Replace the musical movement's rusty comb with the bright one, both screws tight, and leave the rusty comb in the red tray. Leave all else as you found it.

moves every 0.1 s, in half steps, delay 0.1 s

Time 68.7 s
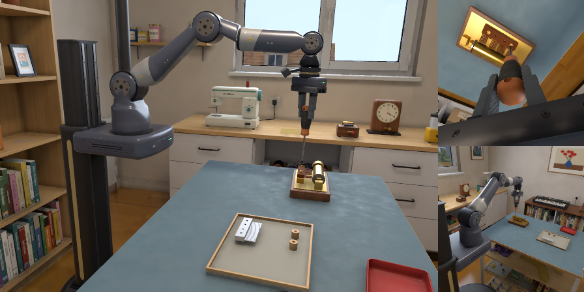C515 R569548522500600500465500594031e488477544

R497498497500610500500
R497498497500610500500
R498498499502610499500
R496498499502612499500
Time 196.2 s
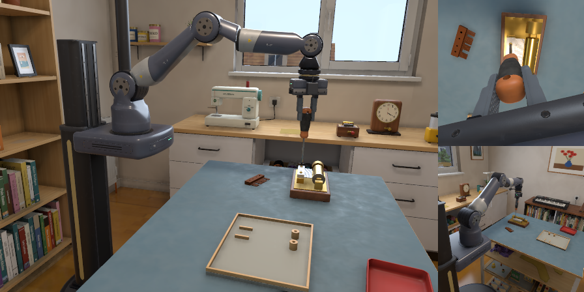C515 R568550520500600501600500500031e487476543

hold
hold
R496502499499528502500
R494502500499554502500
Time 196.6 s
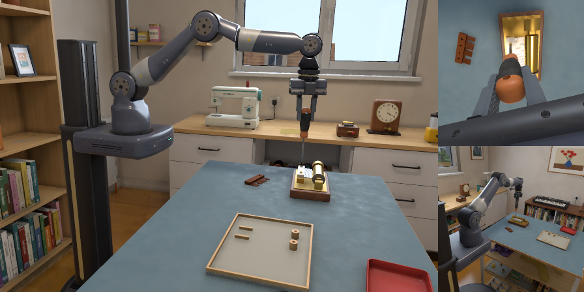C515 R568550520500600500600500494031e487476543

R494502500500564500500
R492502500500564500500
R494502500501564502500
R494502500501562502500
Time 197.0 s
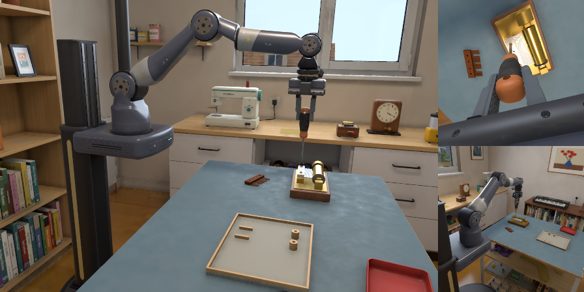C515 R567550521500600500588500452031e487475543

R496502499501542502500
R496502499
hold
hold
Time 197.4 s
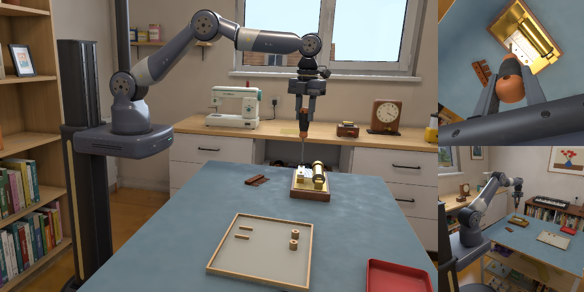C515 R567550521500600501575500434031e487475543

R496502499498498501507
R496500499498492501500
R493486498498492501500
R490470492499490502500
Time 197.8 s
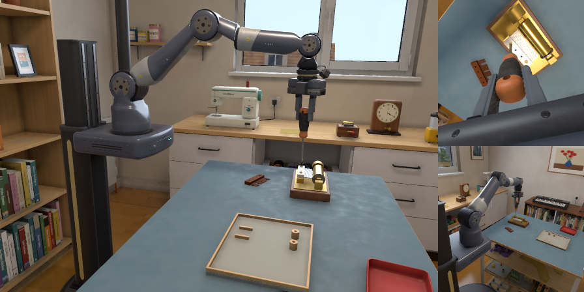C515 R567549521500600500578500437031e486475543

R471462470495474503500
R451468449490456503500
R432474431489440505500
R423476423488430507500
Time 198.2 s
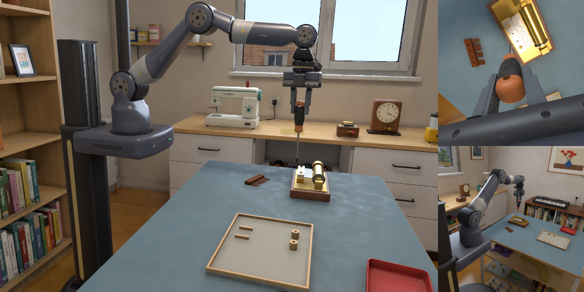C515 R558543511498600494593500464031e480467541

R421484415488426509500
R421492415487426514500
R420502418488426516500
R420506418488426516500
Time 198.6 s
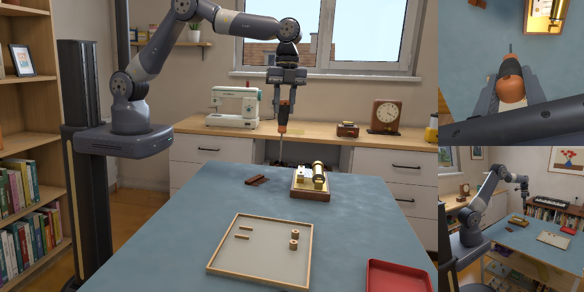C515 R541541492495598483598508519031e470459537

R420510418488428518500
R422512417489428522500
R422514419490428523500
R422514419492428525500
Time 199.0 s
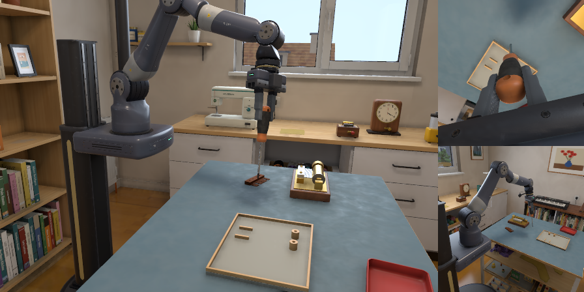C515 R524544474493596473571524566031e462455533

R422514419492430525500
R422516419491430527500
R420516420492430531500
R420514420492432533500
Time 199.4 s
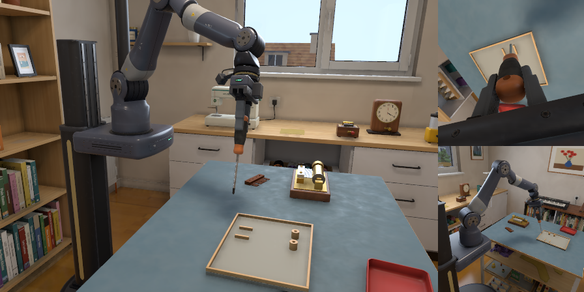C515 R507548456490592463522538590031e456454527

R422514419492434533500
R422516419493434535500
R423520421493434537500
R423524421494436539500
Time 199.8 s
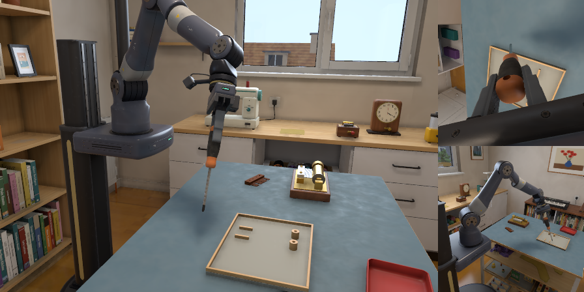C515 R490552438488588453465540585031e451455520

R425526423496440538500
R425530423496440540500
R428536424494442541500
R429544428494444541500
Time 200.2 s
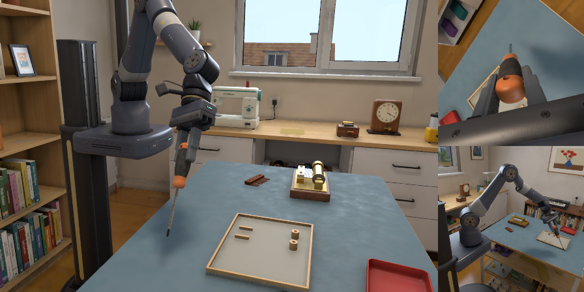C515 R474559421486582445422525557031e447460511

R434548433496450540500
R443548441497458536500
R460546459498470525500
R477544477498482515500
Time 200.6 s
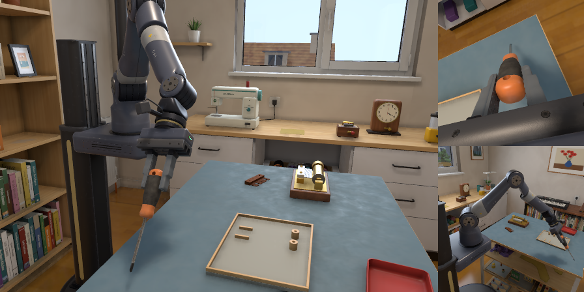C515 R462570409484578439404503529031e444467501

R493540498496492507500
R502538514495498503500
R507532525492500502500
R508530529490500503500
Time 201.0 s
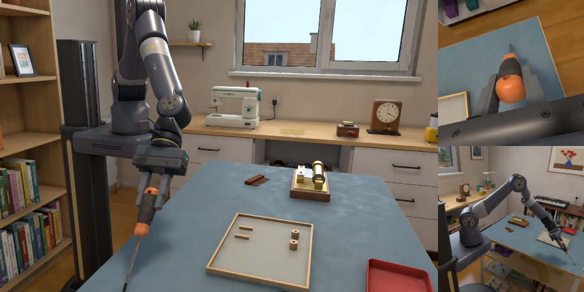C515 R462578410483574435403500525032e446471499

R506534529490500503500
R505538528492500502500
R505544528492500502500
R505546526490500503500
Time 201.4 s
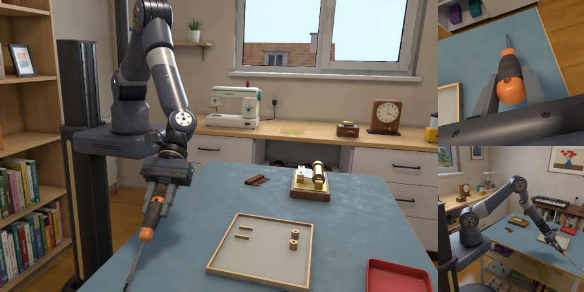C515 R463587416482569429403500525032e451475498

R504550524488500503500
R504556522488500503500
R502550516488500503500
R501542512490502503500
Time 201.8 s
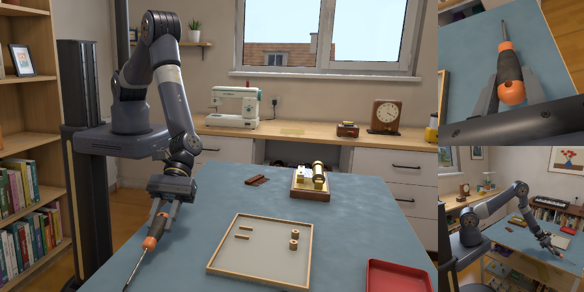C515 R464598420480561423403500525032e457485495

R500534508494502500500
R500528506496500501500
R499516504498500501500
hold
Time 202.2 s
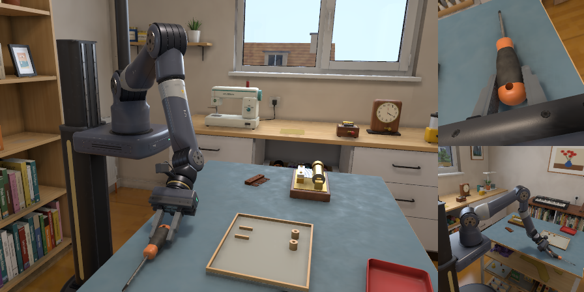C515 R465604422479557420403500525032e460491493

hold
R500500500502500499514
hold
hold
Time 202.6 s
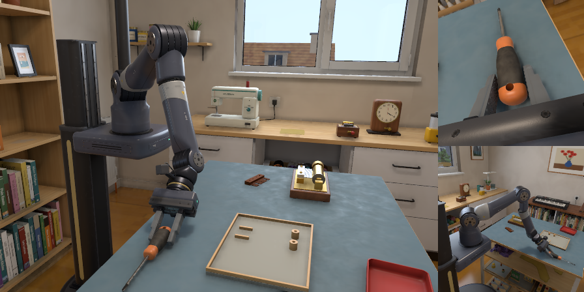C515 R465604421479558421403500525045e460491493

hold
R499494502
R500482506
R504466514500498500540
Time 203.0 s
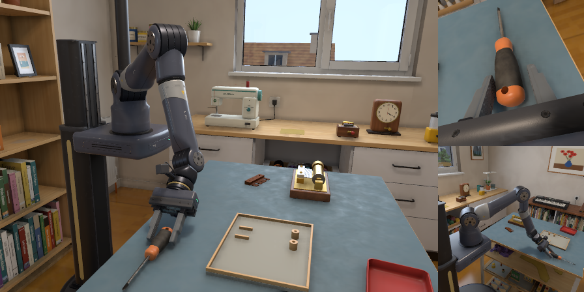C515 R465603422479558421403500525045e460490494

R514450529502494499540
R525440547506488500540
R539446566511480501540
R549458582513474501540
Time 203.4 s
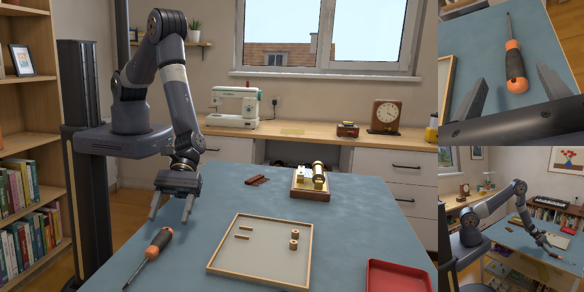C515 R470591432487561422401499516078e460477502

R555472589511472501500
R558480592510470499500
R560488592510468499500
R560492594508466500500
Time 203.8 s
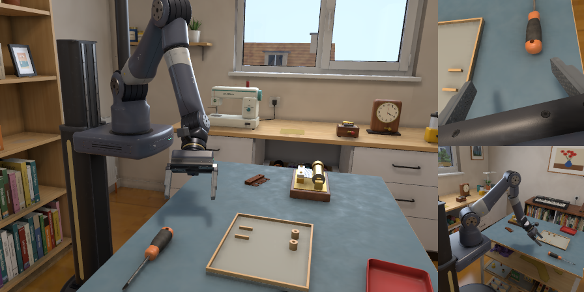C515 R483587452504567426400498493109e462467514

R560494594506466498500
R560496594505466497500
R560498594503466497500
R560498594501466498500
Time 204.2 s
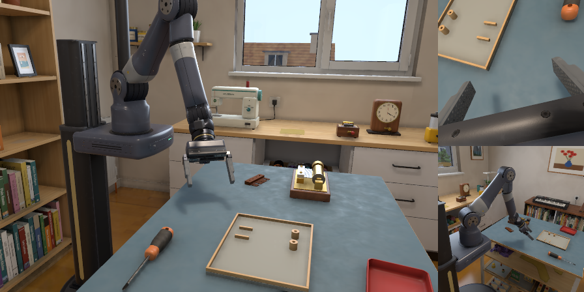C515 R496586472523570432405500468109e466463524

R560498594499466496500
R558500594499466496500
R560504594497466495500
R560506592494468493500
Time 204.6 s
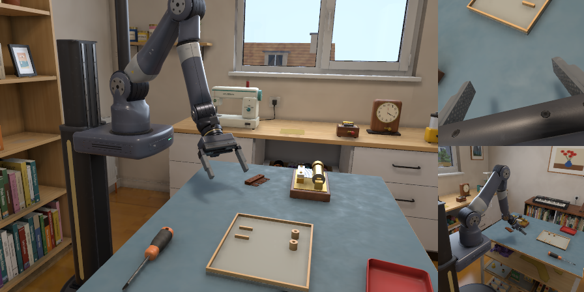C515 R509586493542568439417502445109e472463535

R558510594492468494500
R556514593492468492500
R554522585492470492500
R547526574490474494500
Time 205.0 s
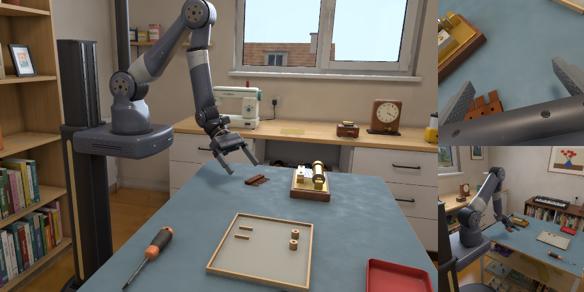C515 R521589513558561447432501427109e482469545

R533522555492482494500
R520514536495488495500
R509506516
R503500503
